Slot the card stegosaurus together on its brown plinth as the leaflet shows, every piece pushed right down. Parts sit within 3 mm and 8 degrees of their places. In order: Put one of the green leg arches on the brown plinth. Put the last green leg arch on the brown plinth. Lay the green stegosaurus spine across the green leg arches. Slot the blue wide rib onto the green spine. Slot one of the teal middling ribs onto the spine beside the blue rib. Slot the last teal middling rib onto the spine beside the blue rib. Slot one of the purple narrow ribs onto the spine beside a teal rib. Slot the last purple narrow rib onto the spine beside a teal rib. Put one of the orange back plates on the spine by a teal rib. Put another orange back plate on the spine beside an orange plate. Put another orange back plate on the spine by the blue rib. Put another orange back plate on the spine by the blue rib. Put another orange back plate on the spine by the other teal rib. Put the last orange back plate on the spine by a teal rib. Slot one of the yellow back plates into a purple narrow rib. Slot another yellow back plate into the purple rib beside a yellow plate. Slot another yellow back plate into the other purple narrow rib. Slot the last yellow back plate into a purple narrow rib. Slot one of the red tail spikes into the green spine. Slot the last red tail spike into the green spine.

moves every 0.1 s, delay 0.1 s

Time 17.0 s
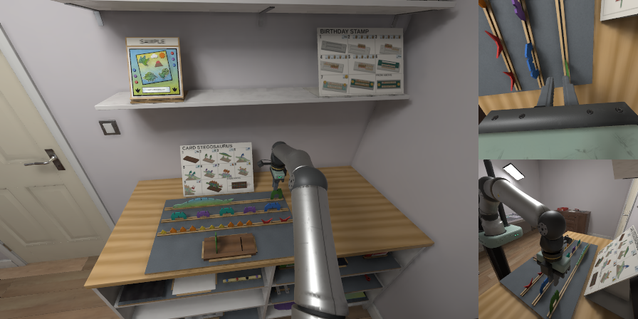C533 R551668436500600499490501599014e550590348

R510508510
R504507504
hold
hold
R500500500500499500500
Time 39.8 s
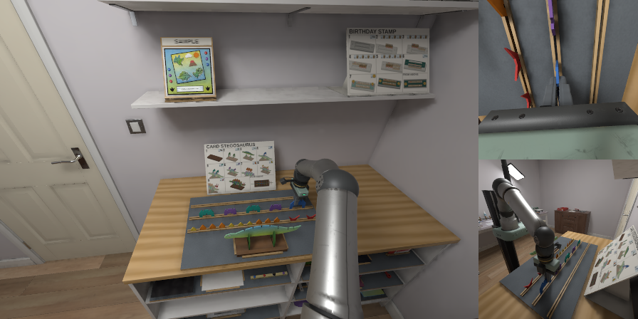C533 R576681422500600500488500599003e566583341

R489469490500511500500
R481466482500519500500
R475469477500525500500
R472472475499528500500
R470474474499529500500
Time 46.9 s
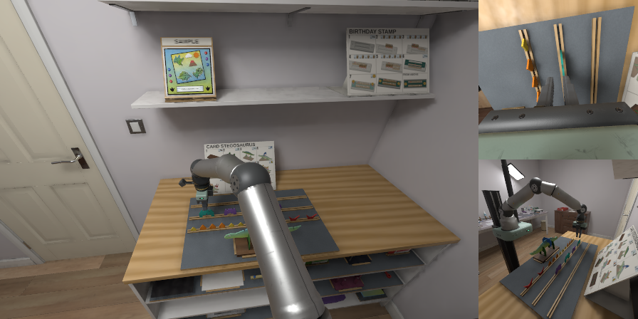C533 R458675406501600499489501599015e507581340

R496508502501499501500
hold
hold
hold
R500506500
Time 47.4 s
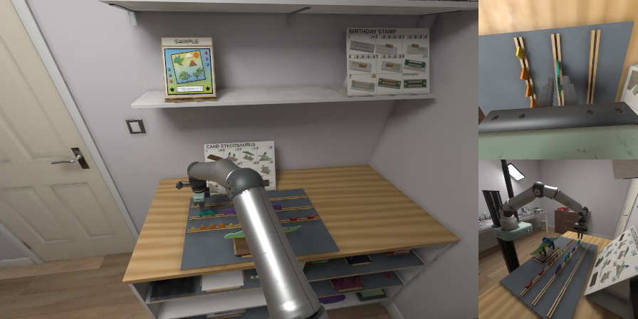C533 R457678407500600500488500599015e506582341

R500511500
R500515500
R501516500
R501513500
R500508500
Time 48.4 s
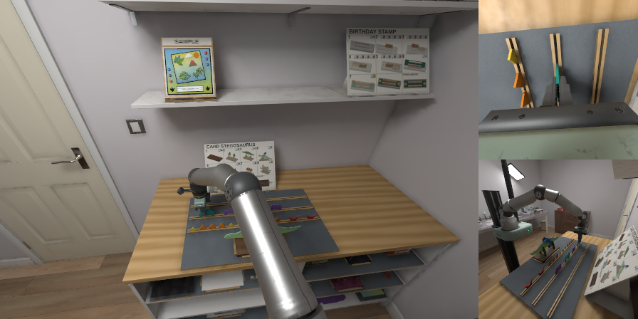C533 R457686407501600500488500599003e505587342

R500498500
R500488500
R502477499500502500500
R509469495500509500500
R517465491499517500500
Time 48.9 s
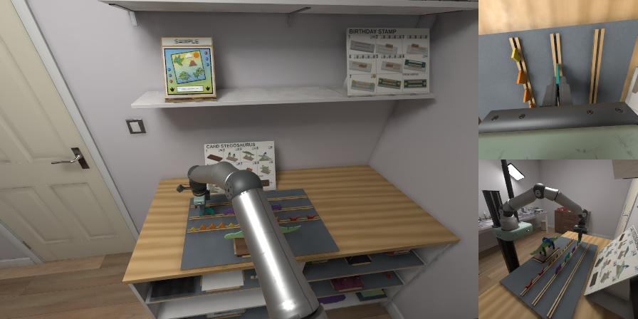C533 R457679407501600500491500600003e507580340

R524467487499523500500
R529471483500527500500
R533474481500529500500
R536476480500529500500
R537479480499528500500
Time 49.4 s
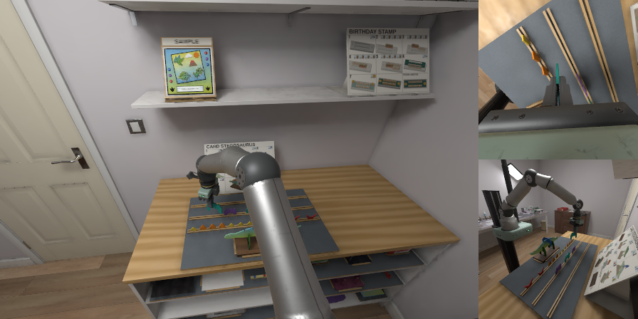C533 R473662398500600501539499592003e515559328

R537481479499528500500
R538483479499529500500
R539484478499529500500
R540487477500528499500
R541490477500528499500
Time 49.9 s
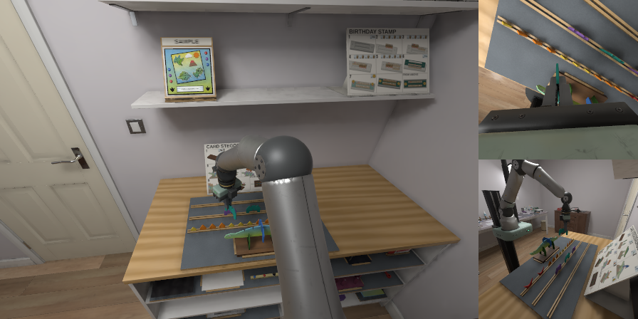C533 R494652386500600500582500557003e523544313

R541496477499528500500
R540503478499527500500
R531512483500520500500
R520519489500512500500
R510519495500505499500
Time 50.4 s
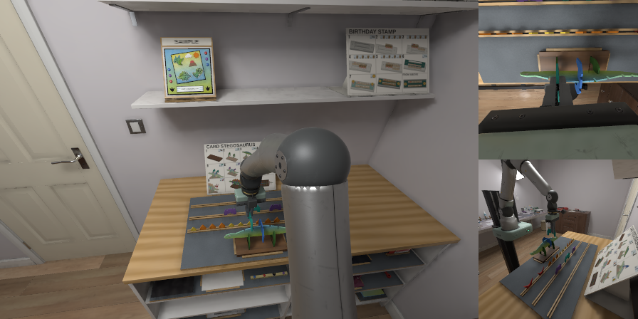C533 R514654375500600500599500515003e528539306

R504513498
R500507499500500500500
hold
hold
hold
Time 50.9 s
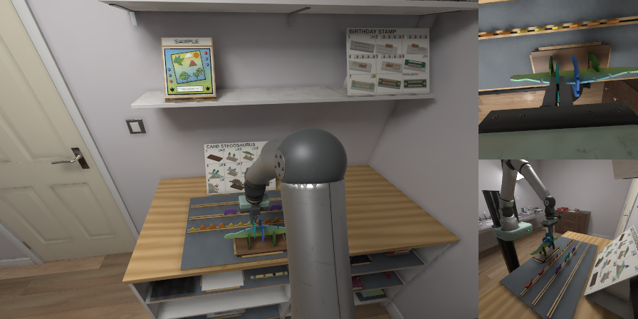C533 R516659374500600500599500512003e528540308

hold
R499502501
R499504500
R500505500
R500504500
R500505500
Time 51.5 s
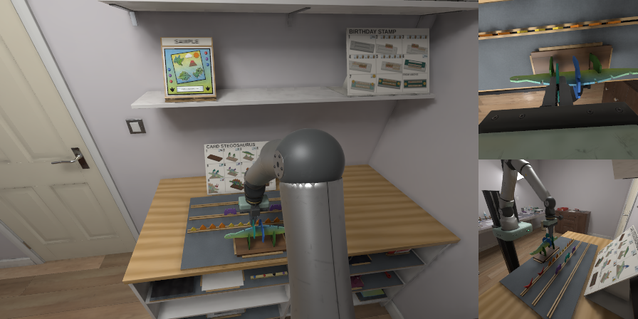C533 R516661374500600500599500512003e528541309

R500505500
R500505500
R500505500
R500505500
R500504500
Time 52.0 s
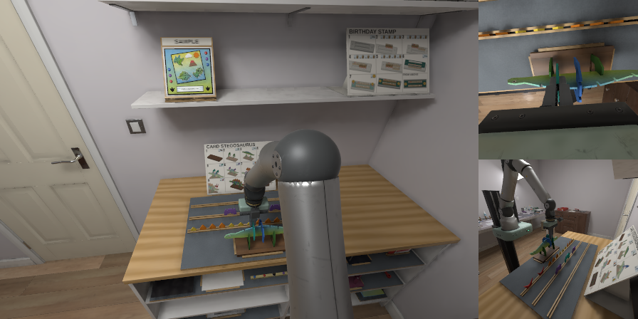C533 R516664374500600500599500512003e527542311

R500504500
R500505500
R500505500
R500504499
R500504499
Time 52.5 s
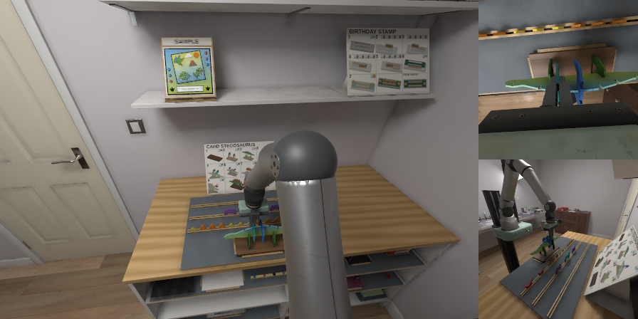C533 R516666374500600500599500512003e527543312

hold
hold
hold
R500501500500500500512
hold
hold
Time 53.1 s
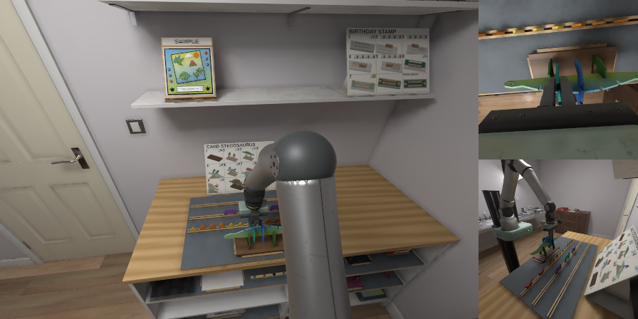C533 R516667374500600500599500512015e527543312

hold
R500493500
R500481500
R501478505500495500500
R501485515500487500500
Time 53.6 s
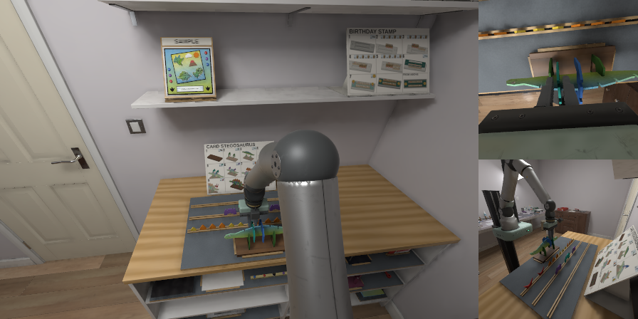C533 R516662374500600500599500513015e528541309

R500494523500480500500
R500500524500475500500
R500503524500473500500
R500505524500473500500
R500507524500473500500
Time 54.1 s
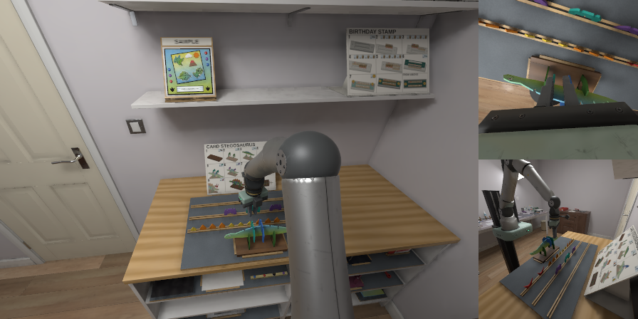C533 R516660387500600500584500554015e531547318

R501508523500473500500
R500508524500473500500
R500509523500473500500
R500510523501473500500
R501510523501473500500
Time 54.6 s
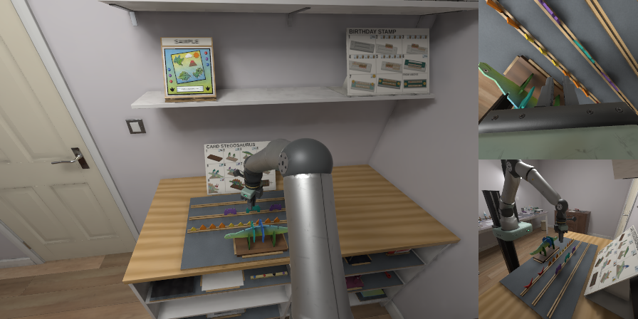C533 R516665400500600500546500589015e536556328

R501511523500474500500
R500514522500474500500
R500516520500475500500
R500518518500479500500
R500517513501485500500
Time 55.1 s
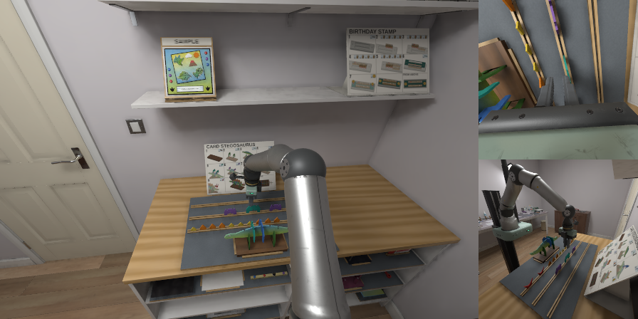C533 R516672412501600499498501600015e539569339

R500514506
R500508501
R500503500500500500500
hold
hold
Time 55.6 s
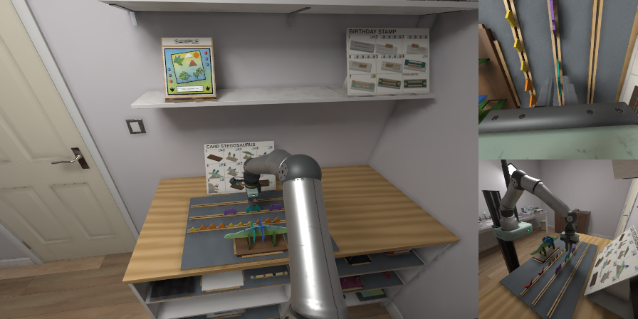C533 R516677414500600500488500599015e539572340

R500506500
R500512500
R500515500
R500516500
R500513500
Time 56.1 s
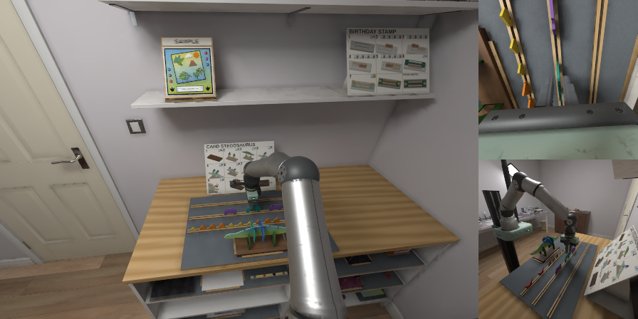C533 R516683414500600500488500599015e539575342

R500508500
R500503500
R500501500500500500485
hold
hold
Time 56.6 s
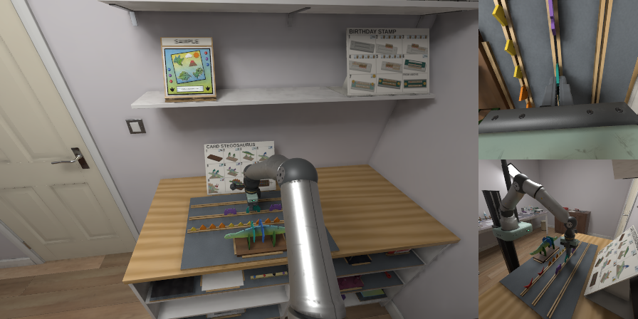C533 R516686414500600500488500599003e539576343

hold
R500498499
R500488499
R501477498500501500500
R503472493500509501500
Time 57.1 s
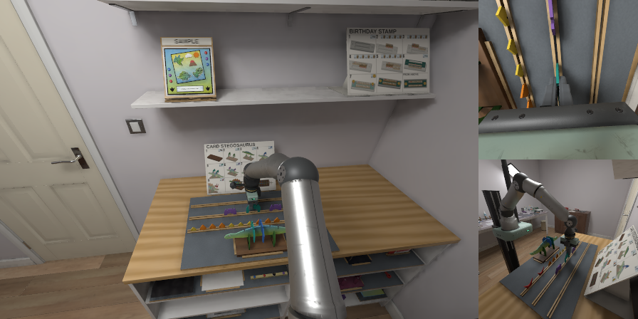C533 R516680414500600500489500599003e539573341

R506471488499518501500
R508472483499524500500
R509474481500527500500
R509475480500528500500
R510476479499528500500
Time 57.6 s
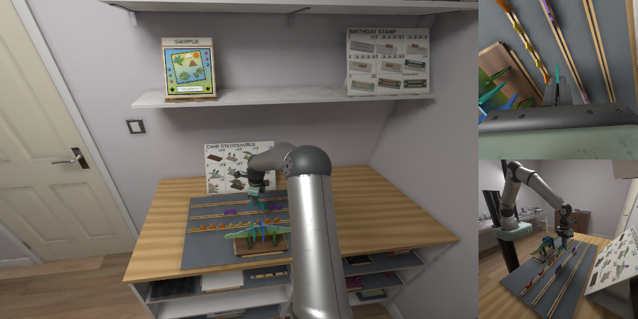C533 R521665405500600501534500594003e539558330

R510477478499527500500
R511478477500527500500
R511478476500528500500
R511479475499528500500
R513482473499528500500
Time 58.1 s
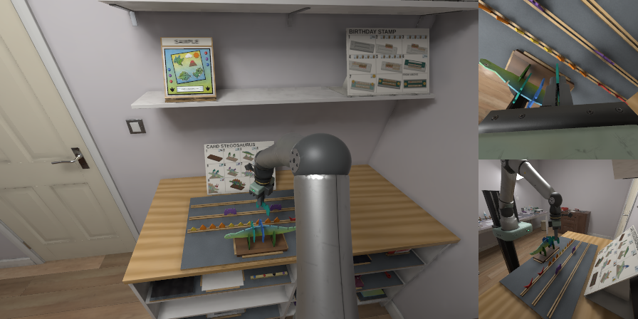C533 R527653392500600500578500563003e537545316

R513486472499527500500
R513494472499527500500
R512504474499526500500
R509515481500521499500
R505522489500515499500
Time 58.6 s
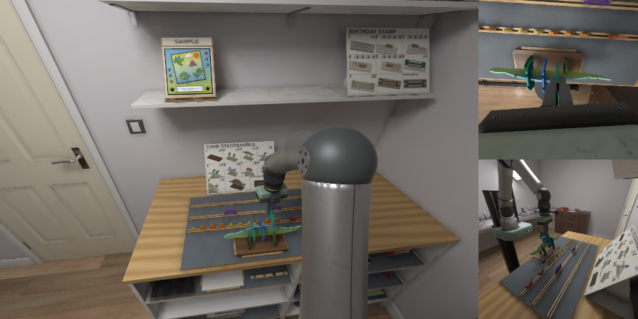C533 R533652378500600500598500519003e536539306

R502521496500508500500
R501514499
hold
R500502500
hold
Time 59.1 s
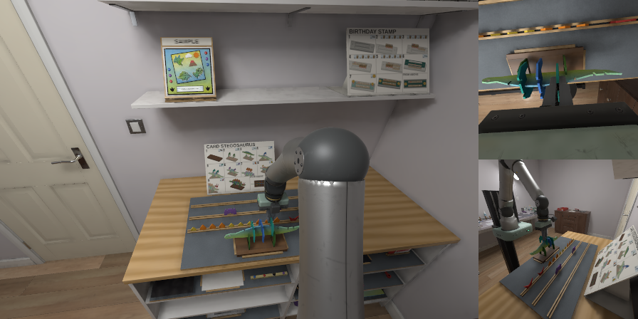C533 R534659376500600500599500511003e536540309

hold
hold
R499501500
R499503500
R499504500
R500505500
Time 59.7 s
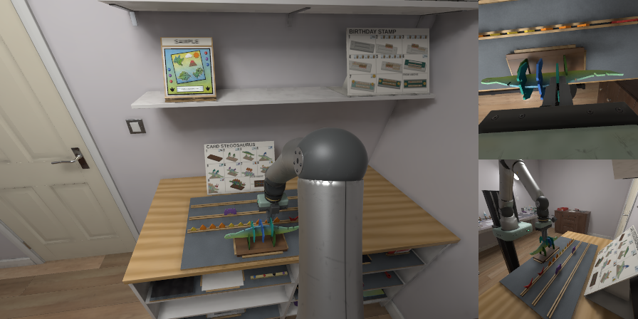C533 R534660376500600500599500512003e536541309

R500505500
R500505500
R500505500
R500505500
R500504500
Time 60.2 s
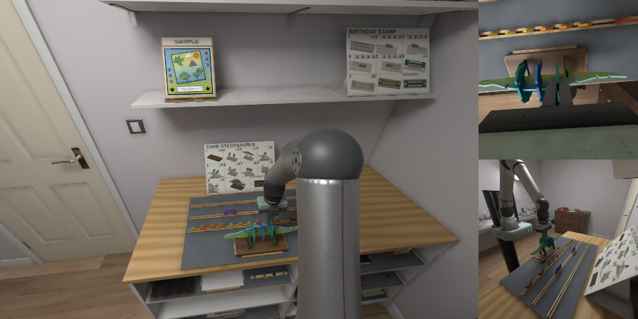C533 R534663376500600500599500512003e536542311

R500504500
R500505500
R500505500
R500505500
R500505500
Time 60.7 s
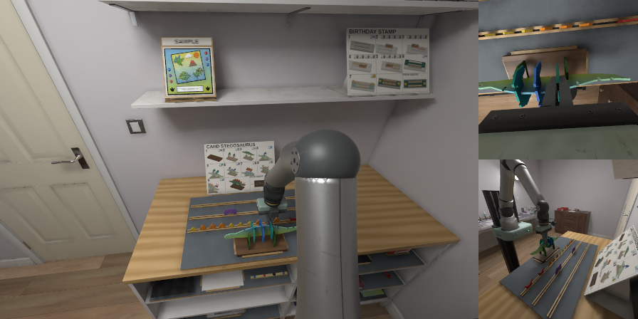C533 R534666376500600500599500512003e536543312

R500504500
R500503500
hold
hold
R500500500
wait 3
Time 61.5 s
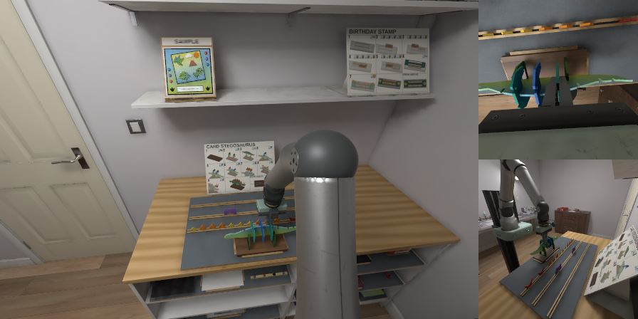C533 R534667376500600500599500512003e536543313

R500500500500500500512
hold
hold
hold
R500496500
R500485500
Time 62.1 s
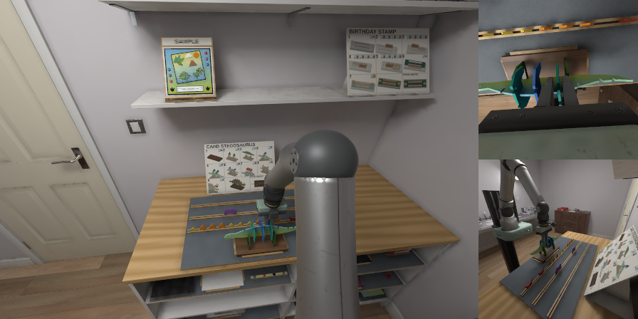C533 R534666376500600500599500512015e536543313

R497477502500497500500
R488476509500488500500
R479482515499480500500
R474492519499476500500
R472500521500473500500
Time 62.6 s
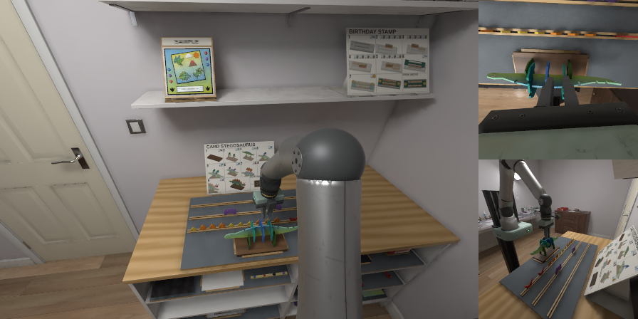C533 R527656381500600500594500533015e535542311

R471505521500472500500
R470508521500472500500
R470510521500472500500
R471512521501472500500
R472513521501472500500
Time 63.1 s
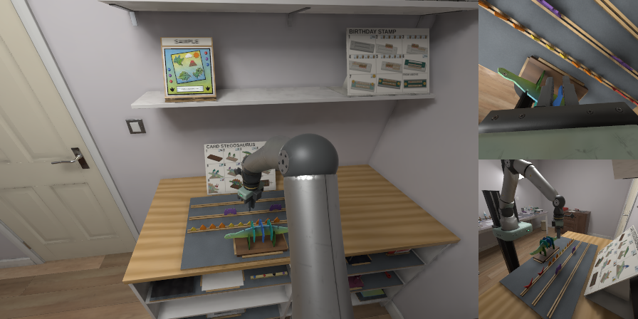C533 R511660393501600499564500577015e531551323

R472514521500472500500
R471515521500473501500
R472517520500473501500
R473519520501472500500
R475521518501474500500
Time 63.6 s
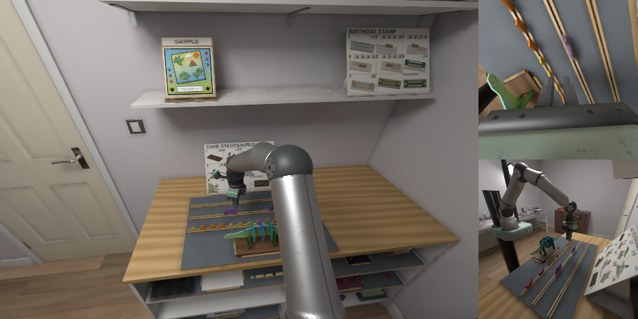C533 R495668405500600499514501599015e527565335

R478522515500481500500
R484520512500488500500
R491516506
R498510502501499501500
hold
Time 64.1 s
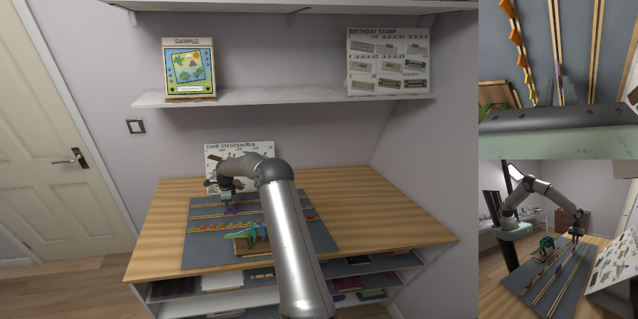C533 R486679411500600499488501599015e524575342

hold
hold
R500505500
R500511500
R501515500
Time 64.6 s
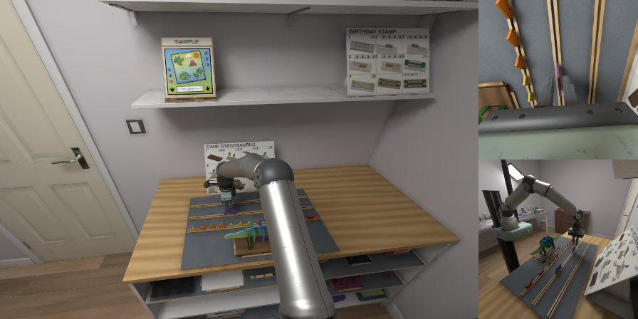C533 R486681411500600500488500599015e524577342

R501515500
R500512500
R500508500
hold
R500501500500500500485
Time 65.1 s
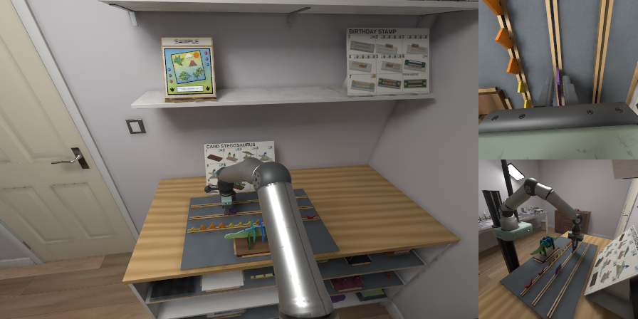C533 R487687411500600500488500599015e523580344

hold
hold
hold
R500498500
R500488500
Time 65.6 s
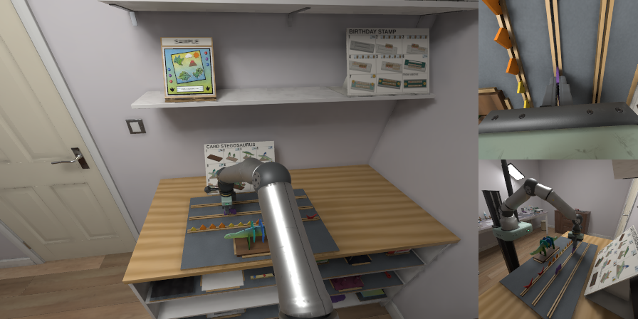C533 R487687411500600500488500599003e523579344

R501478499500501500500
R504473493500509500500
R507473487500518500500
R509475483500524500500
R510477481499527499500
